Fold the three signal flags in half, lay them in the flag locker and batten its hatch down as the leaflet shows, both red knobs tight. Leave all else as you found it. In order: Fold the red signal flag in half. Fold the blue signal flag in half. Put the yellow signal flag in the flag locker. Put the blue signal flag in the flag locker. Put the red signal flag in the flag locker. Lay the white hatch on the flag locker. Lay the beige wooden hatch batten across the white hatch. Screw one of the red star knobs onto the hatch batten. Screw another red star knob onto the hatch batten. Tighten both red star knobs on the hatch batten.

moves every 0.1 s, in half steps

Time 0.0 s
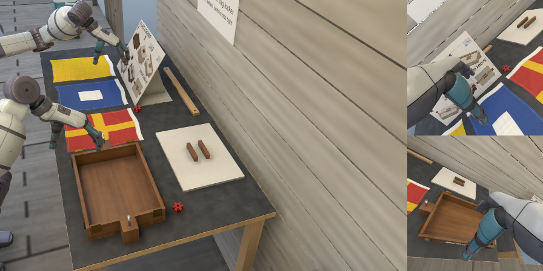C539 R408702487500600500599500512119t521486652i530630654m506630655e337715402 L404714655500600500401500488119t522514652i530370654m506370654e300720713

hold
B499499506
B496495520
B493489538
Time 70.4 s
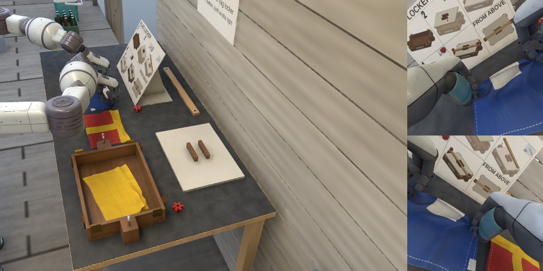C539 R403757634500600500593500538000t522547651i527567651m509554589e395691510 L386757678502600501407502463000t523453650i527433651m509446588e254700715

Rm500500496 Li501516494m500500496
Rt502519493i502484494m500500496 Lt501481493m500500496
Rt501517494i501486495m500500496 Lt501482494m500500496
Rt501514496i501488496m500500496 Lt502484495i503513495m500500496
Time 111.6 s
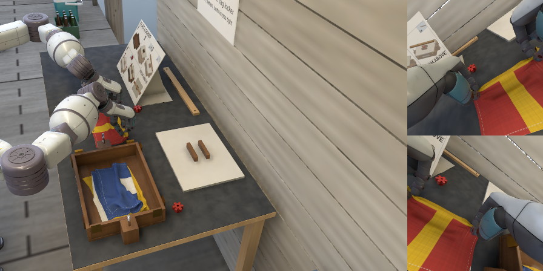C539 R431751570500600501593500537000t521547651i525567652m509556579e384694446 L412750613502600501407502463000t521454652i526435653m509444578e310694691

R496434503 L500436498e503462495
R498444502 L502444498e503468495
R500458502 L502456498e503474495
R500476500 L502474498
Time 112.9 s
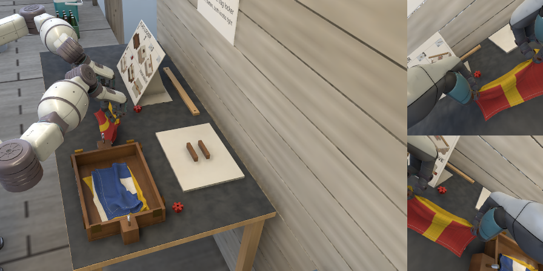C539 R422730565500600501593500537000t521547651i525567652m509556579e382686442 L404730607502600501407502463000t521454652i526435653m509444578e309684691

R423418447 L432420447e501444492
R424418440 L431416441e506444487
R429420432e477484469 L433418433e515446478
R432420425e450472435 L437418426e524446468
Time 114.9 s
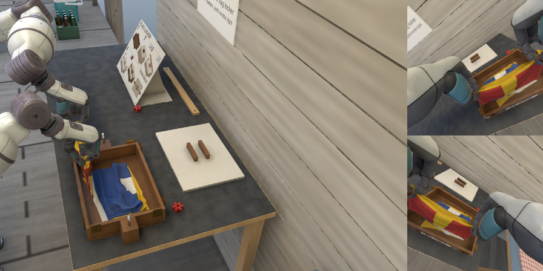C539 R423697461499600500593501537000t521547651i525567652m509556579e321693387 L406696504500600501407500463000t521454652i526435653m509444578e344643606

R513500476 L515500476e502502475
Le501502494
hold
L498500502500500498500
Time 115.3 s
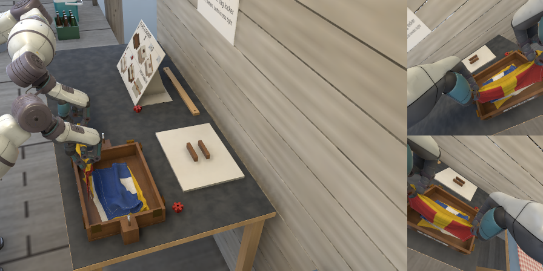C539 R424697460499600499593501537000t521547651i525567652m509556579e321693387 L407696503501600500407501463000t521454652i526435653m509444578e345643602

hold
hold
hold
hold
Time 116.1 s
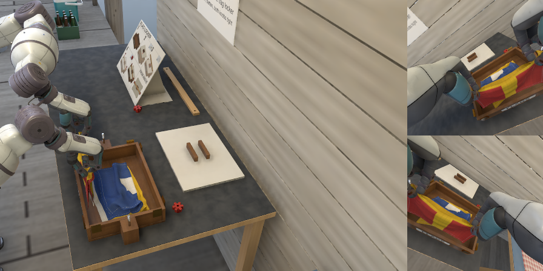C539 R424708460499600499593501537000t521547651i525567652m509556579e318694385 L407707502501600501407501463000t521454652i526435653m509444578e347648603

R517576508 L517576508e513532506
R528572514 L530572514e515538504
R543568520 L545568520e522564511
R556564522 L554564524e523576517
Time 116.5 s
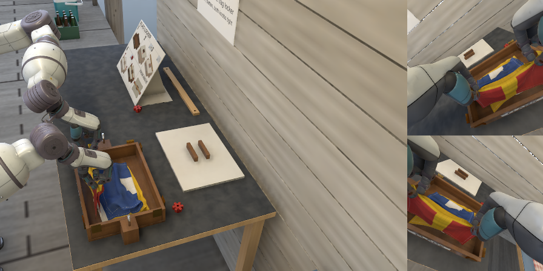C539 R431723463499600500593501537000t521547651i525567652m509556579e318694386 L414722505501600501407501463000t521454652i526435653m509444578e350657604

R562560523 L560560525e520574513
R560560523 L560560523e520578509
R558556524 L558558524e513568508
R558558524 L556560524e511558504
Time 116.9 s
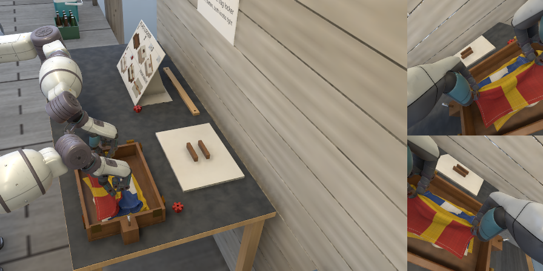C539 R444736468498600500593501537000t521547651i525567652m509556579e328693390 L427735511500600500407500463000t521454652i526435653m509444578e354673607

R558556524 L558558524e509564505
R556556524 L556560522e508572503
R547544519 L547546519e504546501
R534536513 L534534513
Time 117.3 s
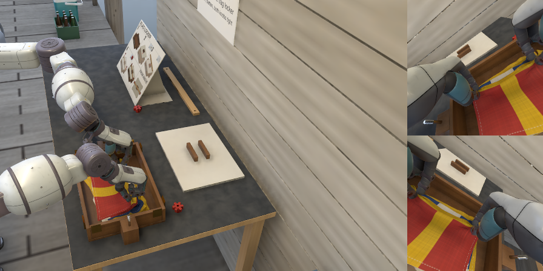C539 R455747472498600500593502537000t521547651i525567652m509556579e338693395 L438746515500600500407500463000t521454652i526435653m509444578e356685607

R517516506 L517514508
R505504503
L498500500
hold
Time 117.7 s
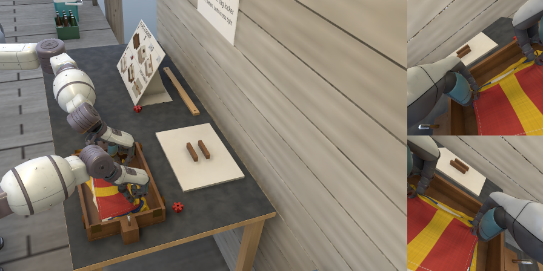C539 R456748473499600500593501537000t521547651i525567652m509556579e340693396 L439747515501600500407501463000t521454652i526435653m509444578e356687607

hold
R500498500 L500498500
R500496500t502508497i501494498m500500502 L500496500t502490497i500508497m500501502
Rt501490501i499511502m500500505 Lt500508500i497489501m500502508
Rt500476502i496525503m500500508 Lt500523501i495473501m500501509
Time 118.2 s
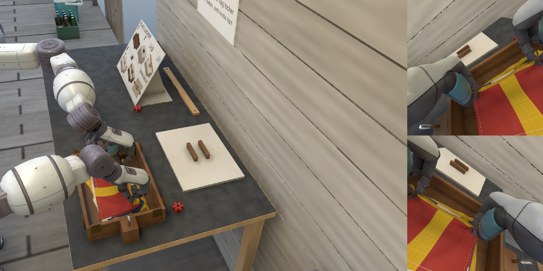C539 R456747473499600500593501537000t521547651i525568652m509555581e340693396 L439747516501600500407501463000t521455652i525434653m509445581e356687607

Rt500473502i496529502m500499511 Lt501526501i496472501
Ri497519500 Lt500519501i497479501m500500503
Rt500492500i499507500m500499505 Li499492500m500500503
R500496500m500500502 L500496500m500500505
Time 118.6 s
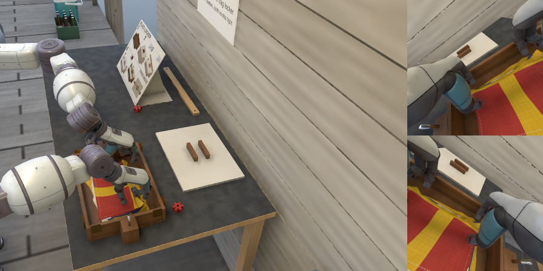C539 R456747473499600500593501537034t521521653i521596654m509554592e340693396 L439747516501600500407501463034t521479653i521405655m509446588e356687607

R500476500 L500476500
R500450498 L498452500
R495420491 L488420504e495454507
R489402479 L477402507e492440513
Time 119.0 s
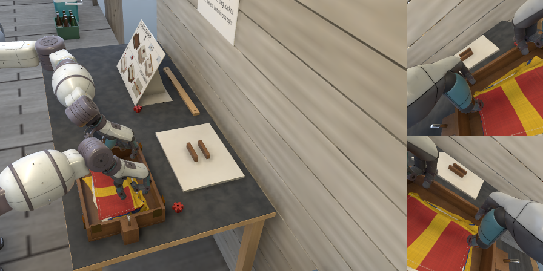C539 R456741472499600500593501537035t521520653i521596655m509554592e340692396 L439740516501600500407501463035t521480653i521405654m509446592e355682607

R481400466 L465398511500500502500
R478412461500500498500 L460412514
R483434466 L466434513
R490456475 L475456510
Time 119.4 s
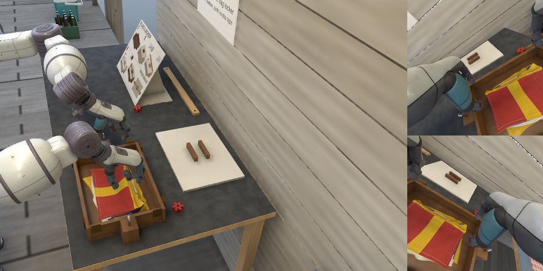C539 R452719465501600500593499537035t521520653i521596655m509554592e335691394 L431719518501600500407501463035t521480653i521405654m509446592e353672612

R496480488 L489478506
R499494496
hold
hold
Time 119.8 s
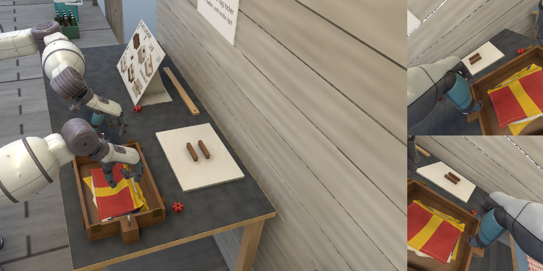C539 R452717463500600500593500537035t521520653i521596655m509554592e335691393 L429716519500600500407500463035t521480653i521405654m509446592e353670613

hold
Lt500503501i501495501m499500505
Lt500513502i503486502m498497525
Lt500524501i505475501m497471551
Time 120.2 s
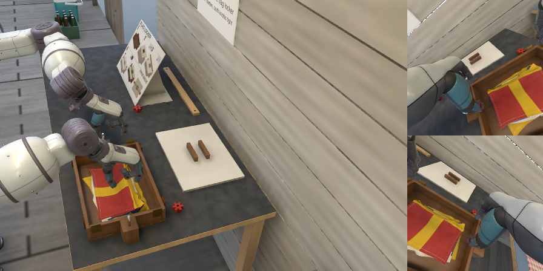C539 R451717463500600500593500537035t521520653i521596655m509554592e335691393 L429716519500600500407500463049t521489655i523394656m507446609e353670613

Lt501527498i505477499m498434553
Lt501520497i503482497m499437534
Li504490498m500459510
Lm500480501
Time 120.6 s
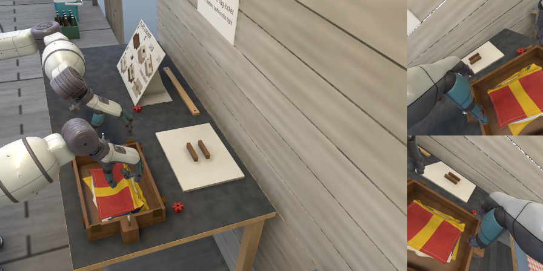C539 R451717463500600500593500537035t521520653i521596655m509554592e335691393 L429716519500600500407500463118t522513652i529371654m506379655e353670613

Lm500489500
hold
B501497500
B502493500
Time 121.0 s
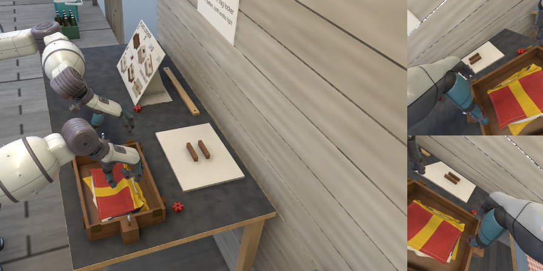C539 R452716463500600500593500537035t521520653i521596655m509554592e335691393 L430716519500600500407500463119t522513652i530370654m506370655e353670613

B503487500
B504482500
L501502496 B506477500
B507474500
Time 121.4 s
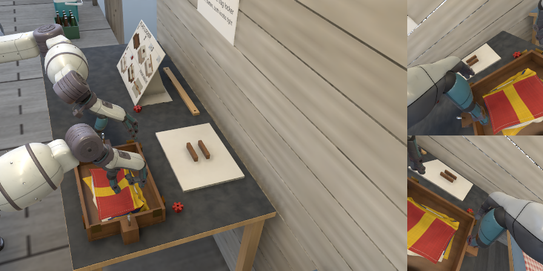C539 R456716457500600500593500537035t521520653i521596655m509554592e339691387 L434716513500600500407500463119t522513652i530370654m506370655e357670607

B508470500
B508467500
B509465500
B509463500
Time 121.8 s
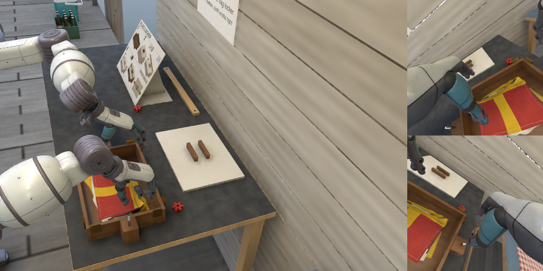C539 R465717444500600500593500537035t521520653i521596655m509554592e348691376 L443716500500600500407500463119t522513652i530370654m506370655e366670596

B510462500
B510462501
B509463501
B509465500
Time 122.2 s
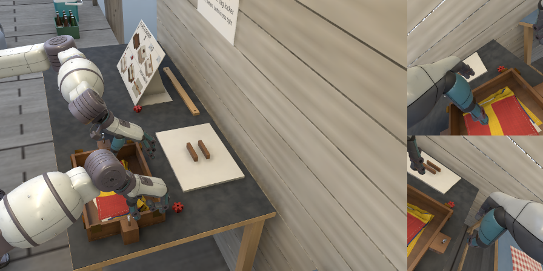C539 R476717431500600500593500537035t521520653i521596655m509554592e358691363 L453716487500600500407500462119t522513652i530370654m506370655e375670582

B508467500
B508470500
B507474500
B506478500
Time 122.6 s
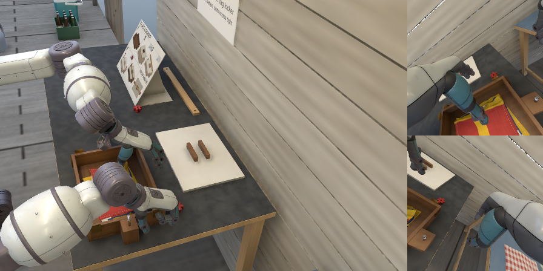C539 R482717421500600500593500537035t521520653i521596655m509554592e366691352 L460716477500600500407500463119t522513652i530370654m506370655e383670571

B504482500
B503487500
B502493500
hold
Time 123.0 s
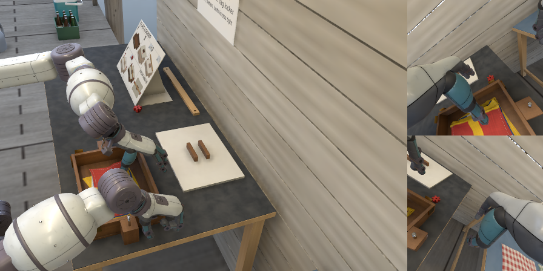C539 R486717416500600500593500537035t521520653i521596655m509554592e369691347 L464716472500600501407500463119t522513652i530370654m506370655e387670567

hold
hold
hold
hold
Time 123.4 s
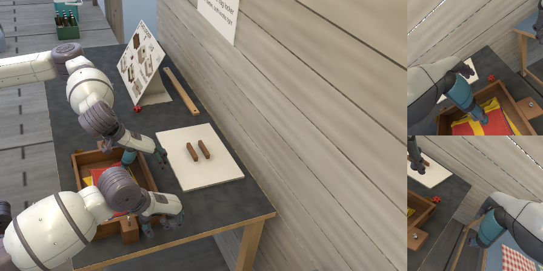C539 R486717417500600500593500537035t521520653i521596655m509554592e369691347 L463716473500600500407500462119t522513652i530370654m506370655e387670567

hold
hold
hold
hold
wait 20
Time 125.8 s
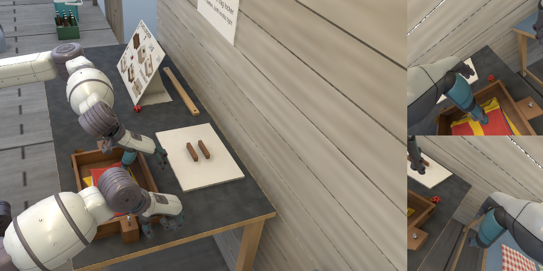C539 R486717417500600500593500537035t521520653i521596655m509554592e369691347 L463716473500600500407500462119t522513652i530370654m506370655e387670567

L513502522t499493501i500506501m500503499e494476511
L527506547t499489501i500509501m500507499e488470530
L541508575t500487501i500511501m500509500e489490548
L550510590t500494500i500510500m500510500e490508556
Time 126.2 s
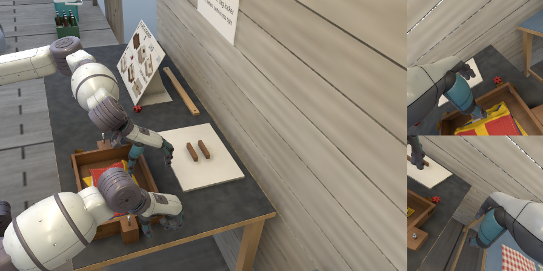C539 R486716417500600500593500537035t521520653i521596655m509554592e369690347 L470717484500600501407500463101t522501653i530382655m506378654e385667572

Re502504502 L557516601t500495500i500504500m500506500e491516560
Re500500500 L560516604t500497500i500503500m500505500e491530560
L560512608t500498500i500499500m500501500
L558516607t500495500i500503500m500502500
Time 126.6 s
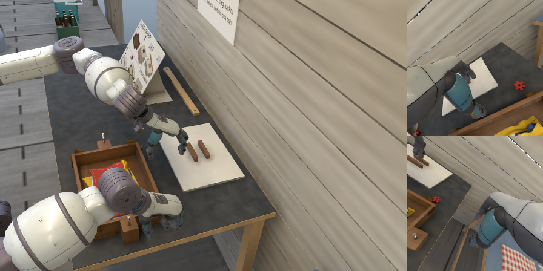C539 R486717417500600500593500537035t521520653i521596655m509554592e369691347 L482720506500600500407500463093t522498653i530385655m506384654e383672584

L560514606t500499500i500500499
L560514606t500498500i500499500e489516538
L560516606t500502500i501500500m500502500e489512534
L560514604i500501500m500502500
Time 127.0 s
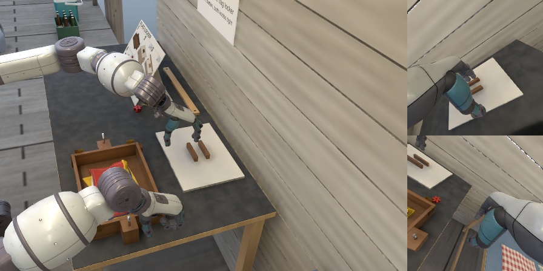C539 R486717417500600500593500537035t521520653i521596655m509554592e369690347 L495723528500600500407500463091t522496653i530386655m506385654e381676592

L555514597t500501500
L549508584
L536510563
L525506545
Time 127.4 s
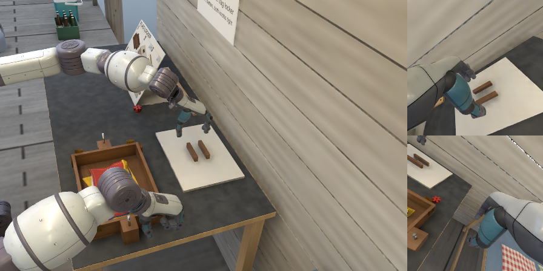C539 R486717417500600500593500537035t521520653i521596655m509554592e369691347 L505726545500600500407500463090t522497653i530387654m506386654e381680595

L513502522
Le500494500
hold
hold
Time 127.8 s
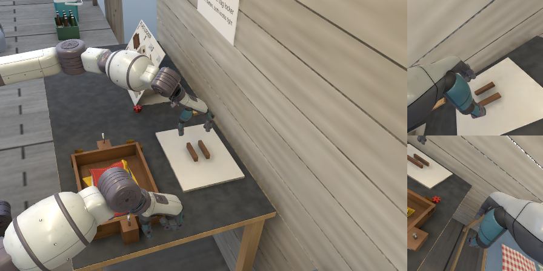C539 R486717417500600500593500537035t521520653i521596655m509554592e369690347 L506726547500600500407500463090t522497653i530387654m506386654e381680595

hold
hold
L507526503
L515552508
L520576509
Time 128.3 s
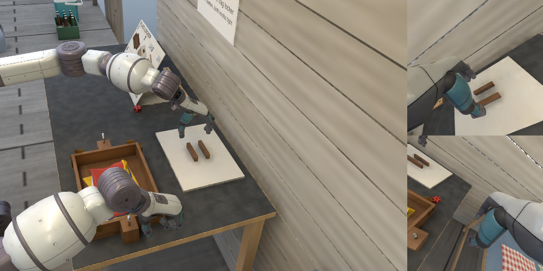C539 R486716417500600500593500537035t521520653i521596655m509554592e369690347 L507731547500600500407500463090t522497653i530387654m506386654e381683594

L520582509e507540491
L515578506e507534491
L507564503
L502552500
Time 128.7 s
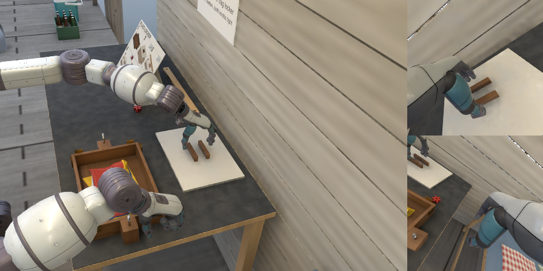C539 R486717417500600500593500537035t521520653i521596655m509554592e369691347 L511747549500600500407500462090t522497653i530387654m506386654e383691593

L500544500
L500526500
hold
hold
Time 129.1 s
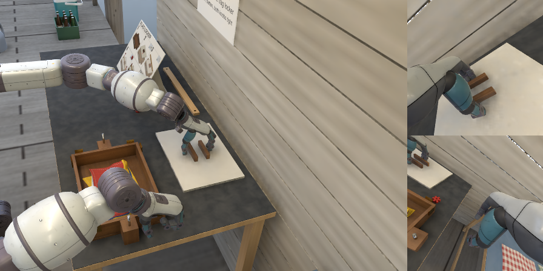C539 R486717417500600500593500537035t521520653i521596655m509554592e369691347 L511753549500600500407500463090t522497653i530387654m506386654e383695593

hold
hold
Lt500498500i500502500m500502500
Lt500495500i500506500m500505500
Lm500505500
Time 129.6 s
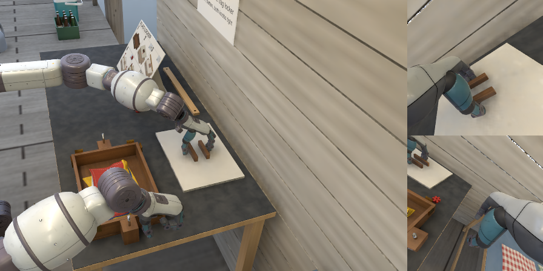C539 R486717417500600500593500537035t521520653i521596655m509554592e369691347 L511753549500600500407500462086t522495653i530389654m506388654e383694593

Lt500495500i500506500m500505500
Lt500496500i500505500m500505500
Lt500496500i500505500m500505500
Lt500496500i500505500m500505500
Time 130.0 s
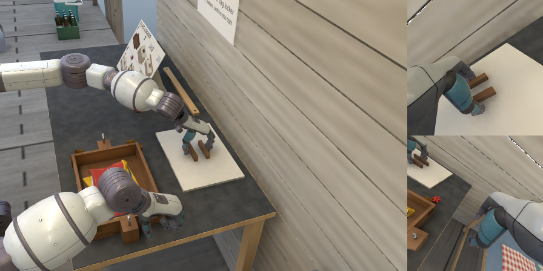C539 R486717417500600500593500537035t521520653i521596655m509554592e369691347 L511753549500600500407500462073t522489653i530396654m506395654e383694593

Lt500496500i500501500m500505500
Lt500496500m499500500
Lt500496500i500499500
Lt500496500m500499500
Lt500496500
Lt500496500
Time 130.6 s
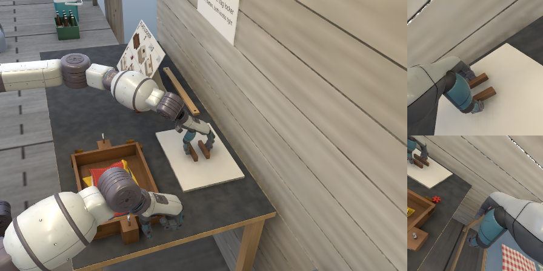C539 R486717417500600500593500537035t521520653i521596655m509554592e369691347 L511753549500600500407500463068t522483653i530395654m506395654e383694593

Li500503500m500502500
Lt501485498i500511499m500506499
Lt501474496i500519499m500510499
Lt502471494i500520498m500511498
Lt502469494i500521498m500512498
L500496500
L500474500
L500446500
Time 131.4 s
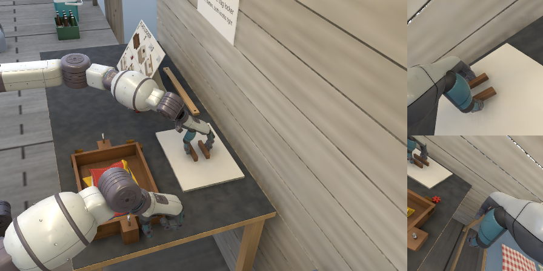C539 R486717417500600500593500537035t521520653i521596655m509554592e369691347 L511752549500600500407500462063t522481653i530398655m506397654e383694593

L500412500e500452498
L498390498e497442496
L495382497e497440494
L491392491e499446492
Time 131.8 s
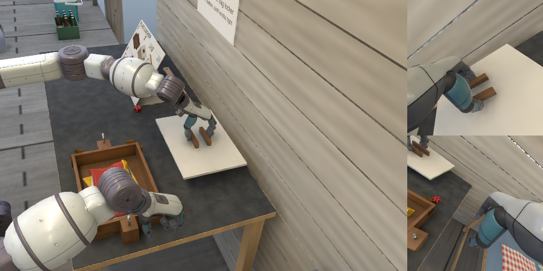C539 R486717417500600500593500537035t521520653i521596655m509554592e369691347 L511735549500600500407500462063t522481653i530398655m506397654e382683592

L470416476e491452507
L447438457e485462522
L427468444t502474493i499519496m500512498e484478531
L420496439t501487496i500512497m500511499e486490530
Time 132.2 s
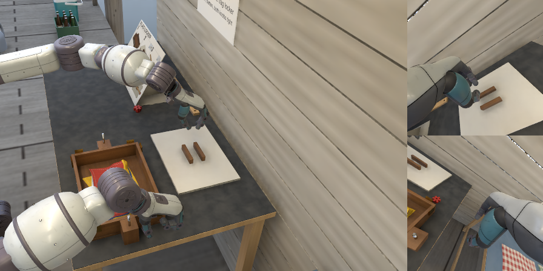C539 R486717417500600500593500537035t521520653i521596655m509554592e369691347 L503718542501600500407501463020t524453648i530417652m506408652e380675596

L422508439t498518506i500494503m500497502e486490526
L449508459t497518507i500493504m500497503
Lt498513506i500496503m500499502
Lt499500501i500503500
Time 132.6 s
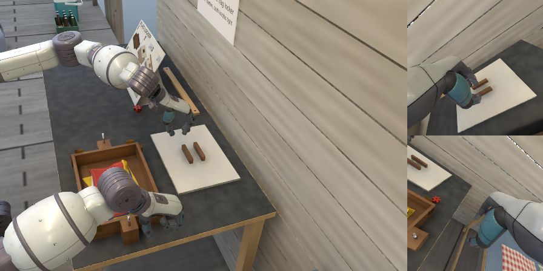C539 R486717417500600500593500537035t521520653i521596655m509554592e369691347 L489718532501600501407501462030t521464653i530417655m506410655e378674600

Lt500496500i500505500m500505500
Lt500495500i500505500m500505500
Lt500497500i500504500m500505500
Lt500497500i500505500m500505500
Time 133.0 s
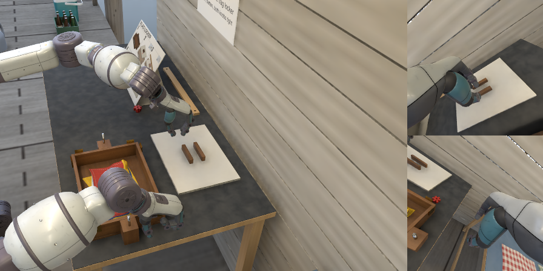C539 R486717417500600500593500537035t521520653i521596655m509554592e369691347 L490718532500600500407500462019t522459653i530423655m506417654e378674599

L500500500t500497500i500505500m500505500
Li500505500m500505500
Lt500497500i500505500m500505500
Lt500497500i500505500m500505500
